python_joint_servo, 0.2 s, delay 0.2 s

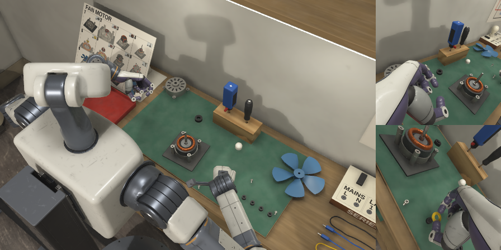R joints 2 59 -42 129 23 -52 31, 373 -192 844, 0 0 -100, 86 50 0, 8, tips 18 31 107, 18 62 108, 6 45 62, -10 43 56, -22 42 51. L joints 4 52 -8 112 91 -60 12, 452 209 982, -24 -67 -71, -94 34 0, 10, tips 18 -29 106, 18 -65 108, 7 -43 74, -10 -40 66, -22 -39 59. Torso joints 767. Base. Camera -198 -523 2085, 47 38 -80, 60 -80 -2
right.servo_j([0.042, 1.022, -0.726, 2.260, 0.409, -0.910, 0.544])
right.gripper.move(0.008)
right.move_thumb(0.018, 0.031, 0.107)
right.move_index(0.018, 0.062, 0.108)
right.move_middle(0.006, 0.045, 0.062)
right.move_ring(-0.010, 0.043, 0.056)
right.move_little(-0.022, 0.042, 0.051)
left.servo_j([0.078, 0.901, -0.138, 1.958, 1.594, -1.048, 0.211])
left.gripper.move(0.010)
left.move_thumb(0.018, -0.029, 0.106)
left.move_index(0.018, -0.065, 0.108)
left.move_middle(0.007, -0.043, 0.074)
left.move_ring(-0.010, -0.040, 0.066)
left.move_little(-0.022, -0.039, 0.059)
torso.move(0.767)
base.move(0.000, 0.000, 0.000)

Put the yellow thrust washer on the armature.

right.servo_j([0.151, 0.946, -0.733, 2.326, 0.454, -1.088, 0.544])
right.gripper.move(0.000)
right.move_thumb(0.018, 0.035, 0.104)
right.move_index(0.019, 0.056, 0.105)
right.move_middle(0.006, 0.044, 0.063)
right.move_ring(-0.011, 0.044, 0.055)
left.servo_j([0.078, 0.901, -0.138, 1.956, 1.595, -1.049, 0.210])
left.move_index(0.017, -0.065, 0.108)
left.move_middle(0.007, -0.044, 0.073)
left.move_little(-0.021, -0.039, 0.058)
